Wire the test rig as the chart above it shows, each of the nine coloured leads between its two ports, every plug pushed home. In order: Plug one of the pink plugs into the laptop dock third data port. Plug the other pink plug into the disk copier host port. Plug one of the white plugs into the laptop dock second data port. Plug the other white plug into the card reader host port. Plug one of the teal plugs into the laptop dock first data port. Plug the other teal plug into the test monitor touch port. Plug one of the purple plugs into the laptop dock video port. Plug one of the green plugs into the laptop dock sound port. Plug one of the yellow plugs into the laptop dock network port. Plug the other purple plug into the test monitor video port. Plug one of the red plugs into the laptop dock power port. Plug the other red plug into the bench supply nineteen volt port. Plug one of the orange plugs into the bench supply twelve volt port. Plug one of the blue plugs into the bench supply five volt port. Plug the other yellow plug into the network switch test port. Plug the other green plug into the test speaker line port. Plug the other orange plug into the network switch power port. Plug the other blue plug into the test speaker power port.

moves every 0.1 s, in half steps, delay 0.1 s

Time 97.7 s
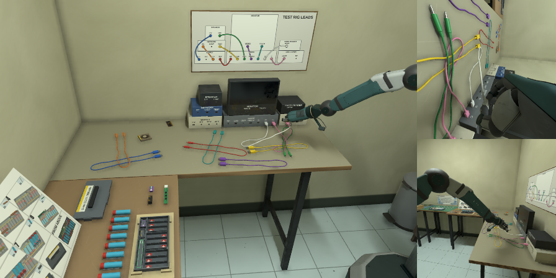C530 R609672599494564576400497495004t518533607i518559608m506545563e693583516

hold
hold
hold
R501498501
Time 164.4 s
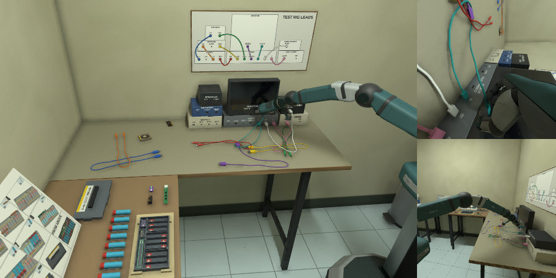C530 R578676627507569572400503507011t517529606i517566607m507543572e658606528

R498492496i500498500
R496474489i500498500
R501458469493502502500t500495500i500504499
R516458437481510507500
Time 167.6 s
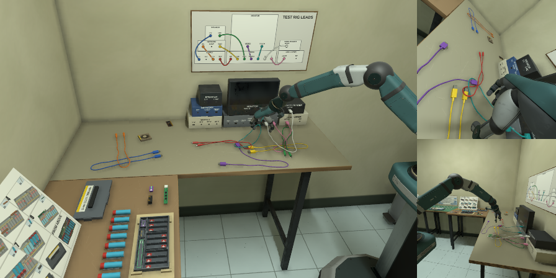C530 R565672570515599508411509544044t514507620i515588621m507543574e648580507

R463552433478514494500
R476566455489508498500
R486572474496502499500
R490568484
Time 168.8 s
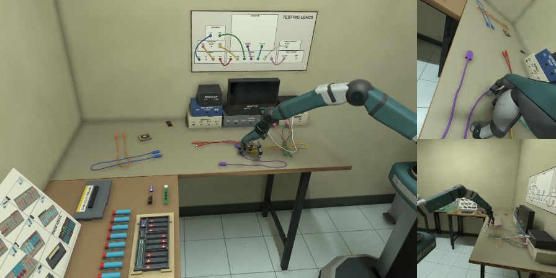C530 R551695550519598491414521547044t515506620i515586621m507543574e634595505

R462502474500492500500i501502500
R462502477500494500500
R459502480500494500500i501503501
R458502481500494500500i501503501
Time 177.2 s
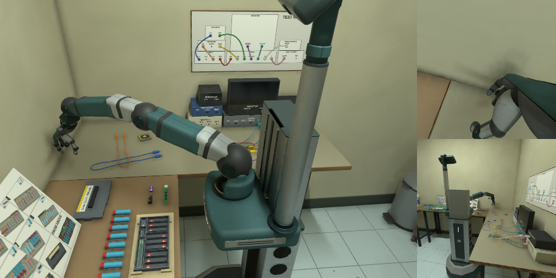C530 R347677524520598493410521538045t515506620i515588622m507543574e444611482

B503500500
B504500500
B504500500
B504500500
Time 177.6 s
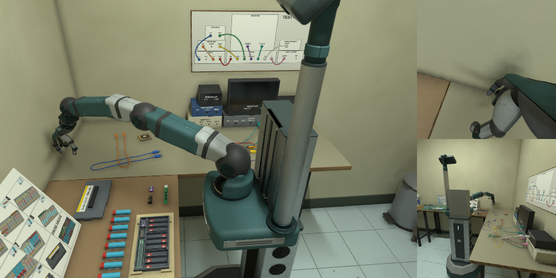C530 R346677523520598493410521538045t515506620i515588622m507543574e443611482

B505500500
B505500500
B505500500
B505500500
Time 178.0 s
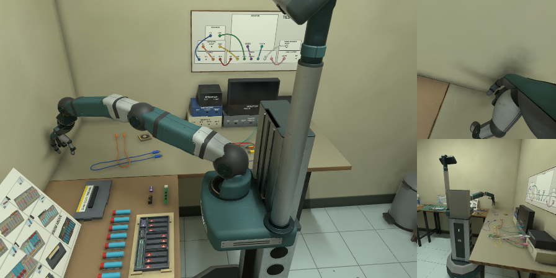C530 R344677523520598493410521538045t515506620i515588622m507543574e441611482

B505500500
B504500500
hold
B501500500
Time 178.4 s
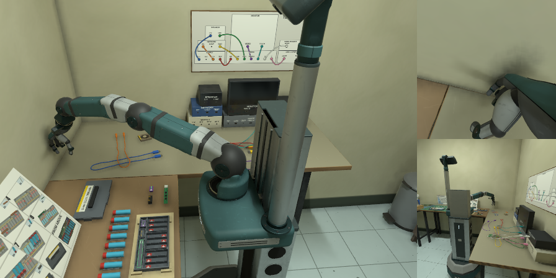C530 R342677523520598493410521538045t515506620i515588622m507543574e440611482

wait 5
Ri500500499
hold
hold
hold
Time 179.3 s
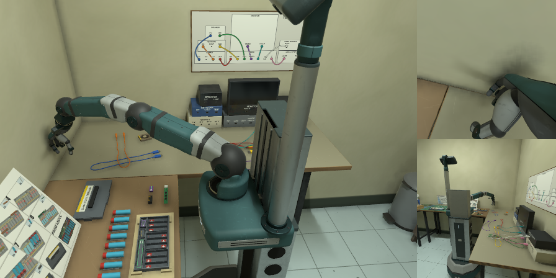C530 R342677523520598493410521538044t515506620i515587621m507543574e439611482

Ri499502500
hold
hold
Ri500502500
hold
hold
Ri501502500
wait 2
R526500504504490496500t500503497i500494491
R554500508509478490500t501512488i501488486
R589498514512464484500t501512487i501488488
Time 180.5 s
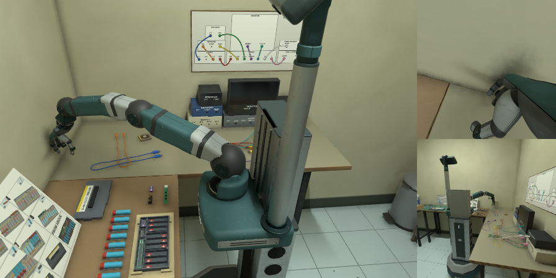C530 R345677524522598496409522535041t515508619i515584617m507543574e440608482

R610498520514456478500t501510490i502490494
R623498524514450475500t501507495i501493498
R627498522513448477500
R630500522511448475500t500503499
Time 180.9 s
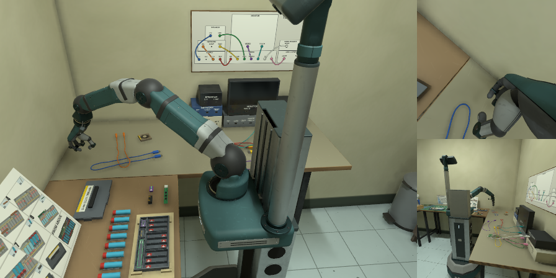C530 R368677528534593515406533508021t517521607i517571608m507543574e449590482

R629500523508448475500t500501500i500499500
R630500525507448477500
R630500525504450477500t500499500i500499500
R632500523503450479500t500502499i500497499m500500499
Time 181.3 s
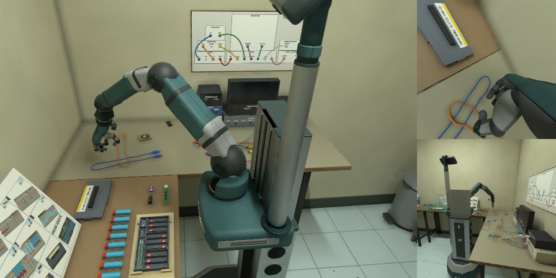C530 R394676533538586534415547477018t517523606i517569607m507543574e461576482

R630500525500450479500t500501500i500499500m499500500
R632500526499452480500i500501500
R632500526497454482500m500500501
R632500526496454483500
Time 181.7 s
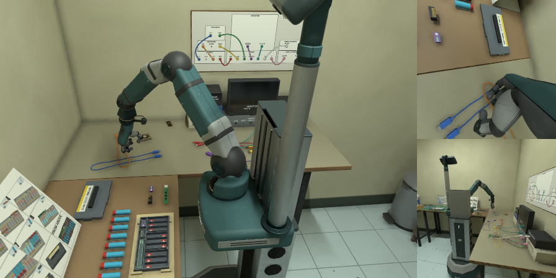C530 R421676538535580548435558452017t517524606i517569607m506543574e472567482

R633500524493456483500
R635500526492458485500
R632500526491460486500
R633500524488462489500
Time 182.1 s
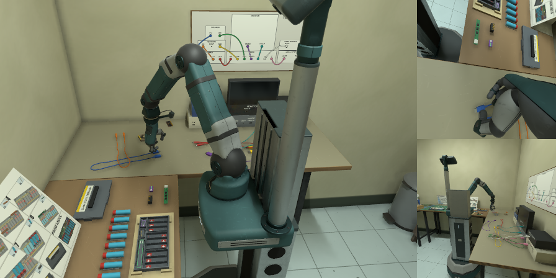C530 R448676543527579555459561433017t517524606i517569607m506543575e484561482

R633500524484466488500
R632506526474474487500
R626514526459484485500
R616524525435498480500
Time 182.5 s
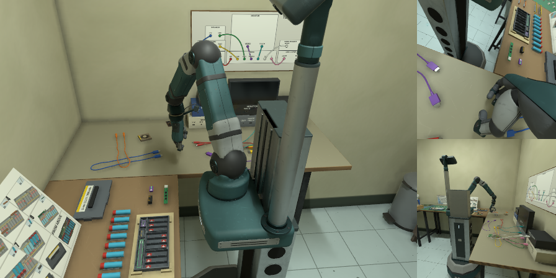C530 R475677547521585549480553417017t517524606i517569607m506543575e494559485

R603532522418512475500
R576534517421518475500
R552530511435516480500
R524518506462510488500
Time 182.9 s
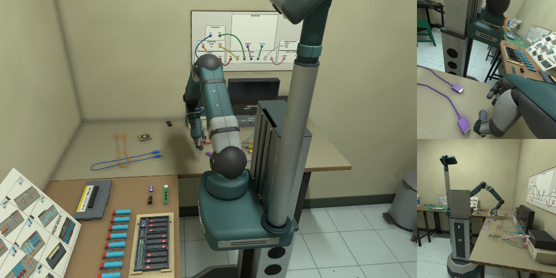C530 R496683549535594499479507403017t517524606i517569607m506543575e497576508

R506508502
hold
hold
hold
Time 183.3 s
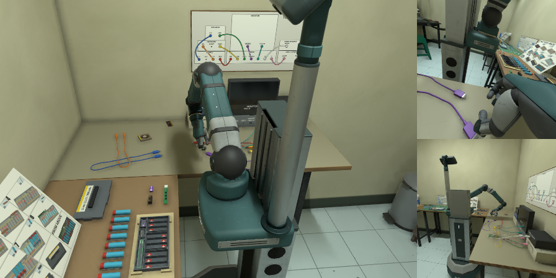C530 R498685549538592488476498403017t517524606i517569607m506543575e498585516

R500500500
Rt501505500i500496501
hold
Ri501495500
Ri501495500
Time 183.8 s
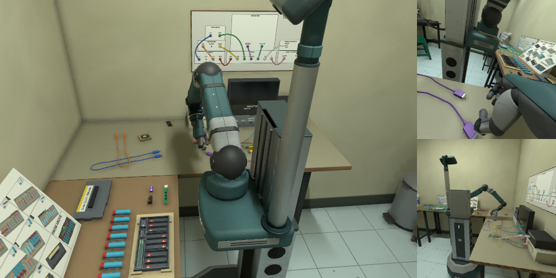C530 R498685549539592488476498403013t517527606i517567608m506543575e498585516

Rt500501500i501495500
Rt499497500i500495500
Ri500495500
Ri501495500
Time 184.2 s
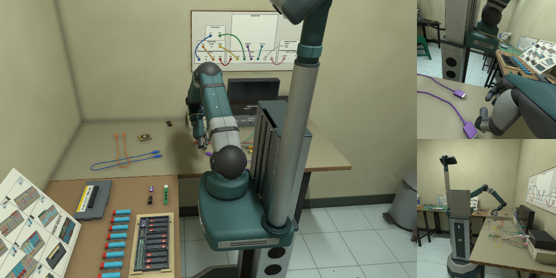C530 R498685549539592488476498403009t517529606i518561608m506543575e498585516

Rt500498500i501495500
Ri500495500
Ri500495500
Rt500501500i500499500
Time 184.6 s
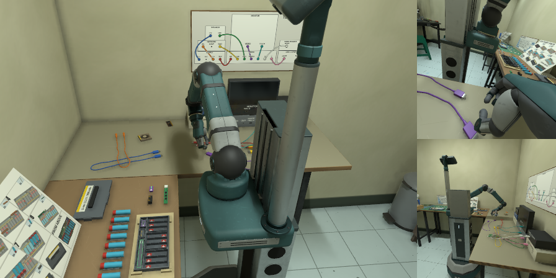C530 R498685549539592488476498403009t517526606i519556608m506543575e498585516

Rt501504499i501498498m500500498
Rt501505500i501497499m500501500
Rt500505500i500497500
Rt500505501m500500501
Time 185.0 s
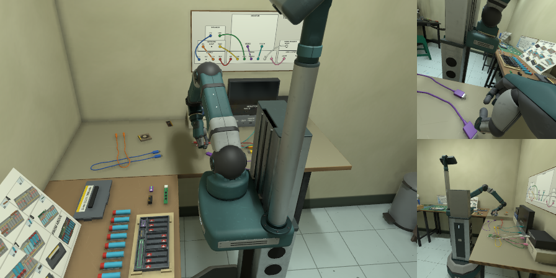C530 R498685549539592488476498403004t518529606i520553607m506543573e498585516

Rt500505500
Rt500505500
R506506508499502499500t500505500
R517518526499506499500t500505500
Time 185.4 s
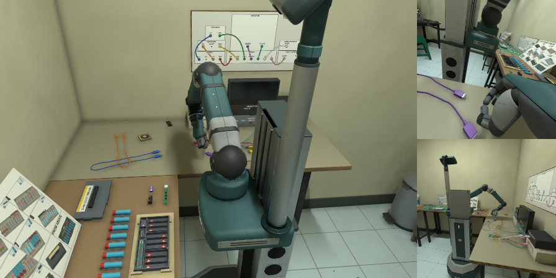C530 R498685549539592488476498403000t518535607i519551608m506544574e498585516

R531532543500510500500t500505500
R539544556500512500500t500505500
R533548548500510500500t500501499i500499499
R514548523t501502498i501497498m500500498
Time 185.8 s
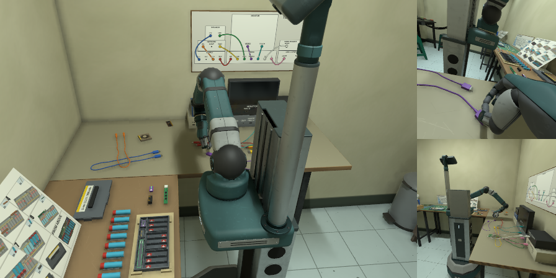C530 R503691557538591485470497405000t517539607i519551608m506543574e501593522

R497534500503500500500m500500497
R489516488m500500497
R488504487503498500500t500502499i500498499m500500497
R489500485500496500500m500500497
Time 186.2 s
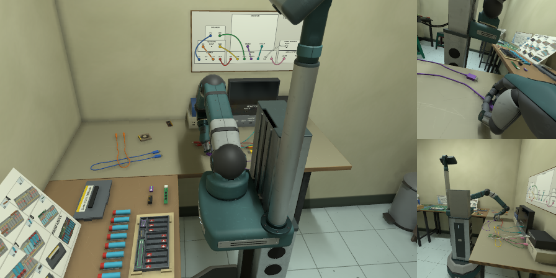C530 R505698559538591485468497405000t518539606i520551608m507544572e502599525

R491500486m500500497
R491500486500496500500
R492502488
R494504489500498500500i500499499
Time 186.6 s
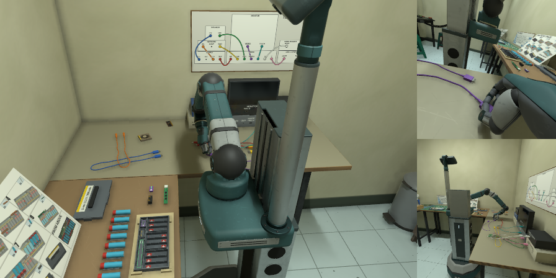C530 R503698556538591486470497405000t518539606i519551608m507544569e500597523

R495506493
hold
Rt500502499i501498499
Rt500503498i501497498m500500498
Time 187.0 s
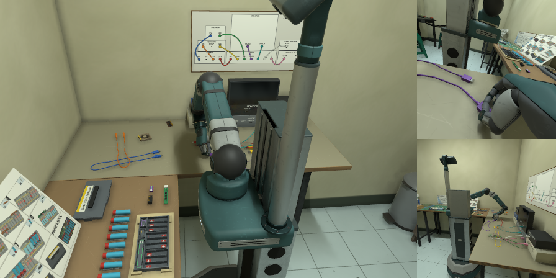C530 R501698555538591486471498404000t518540606i519551607m507544568e499596523

hold
Rt500507496i501494496
R503502503t501512492i502489492
R504502504t501514491i502488491m500501497
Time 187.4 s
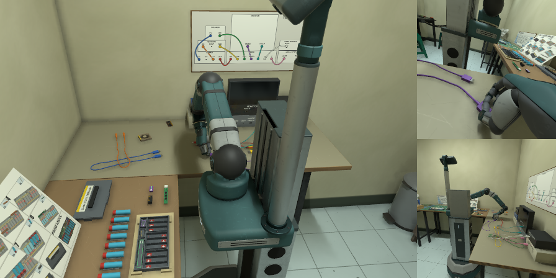C530 R501699555538591486471498404000t518540605i520551607m507544567e500596523

R506502505t501509494i501492495m500500497
Rt501507495i501494496m500500499
R501504501t501501498i501501499m500500502
R501506501t500491501i499512502m500500504
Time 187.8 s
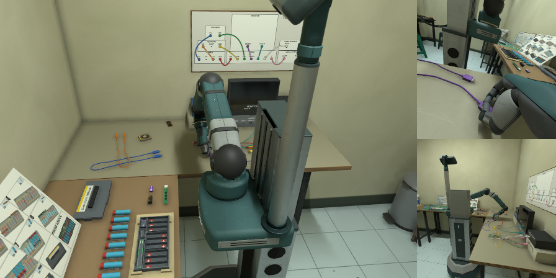C530 R502699556538591486471497404000t517540605i520550606m507544564e500597523

R501506501t500487503i499516503m500500508
R501506501t499487504m500499508
R501508501t499489503m499500506
R500512500i499502500
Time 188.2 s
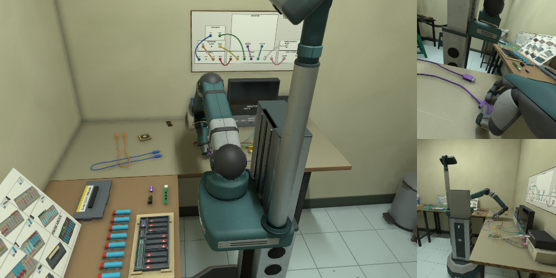C530 R502699556538591486471497404006t519532605i519564608m507543572e500597523

R499514501t498494503i499499499
Rt497496504
R501512501i500498500
Rt496496505i500499500
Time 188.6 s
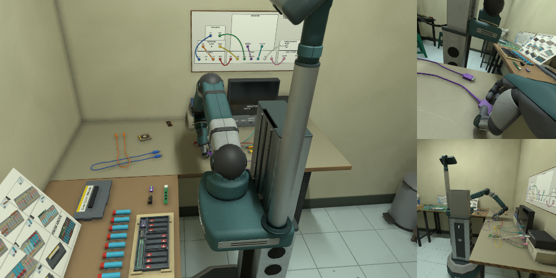C530 R502699556538592486471498404009t520530603i518565608m506544574e500597524

R500512500499500499500t495496505
hold
Rt494495505
Rt494494504i499501500
